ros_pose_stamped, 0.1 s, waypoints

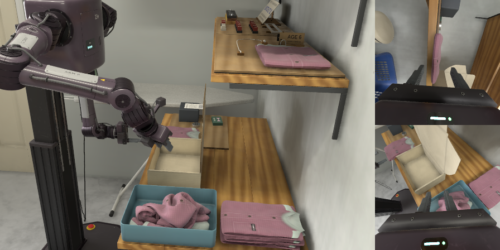R 487 -255 257, 23 60 -77, 93 -36 0, 32. L 202 297 14, 99 14 0, 0 0 100, 67. Base. Camera 776 -1262 798, -19 89 -41, 98 22 2
right_pose: {position: {x: 0.4868, y: -0.2554, z: 0.2573}, orientation: {x: -0.774, y: -0.533, z: -0.283, w: 0.193}}
right_gripper: {position: 0.0316}
left_pose: {position: {x: 0.2023, y: 0.2972, z: 0.0137}, orientation: {x: 0.461, y: 0.536, z: 0.535, w: 0.464}}
left_gripper: {position: 0.0674}
base: {forward: 0.0000, left: 0.0000, turn_left: 0.000}

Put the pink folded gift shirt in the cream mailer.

right_pose: {position: {x: 0.4872, y: -0.2551, z: 0.2570}, orientation: {x: -0.774, y: -0.533, z: -0.282, w: 0.193}}
left_pose: {position: {x: 0.2202, y: 0.3010, z: 0.0144}, orientation: {x: 0.464, y: 0.535, z: 0.536, w: 0.460}}
base: {forward: -0.0004, left: -0.0006, turn_left: 0.000}
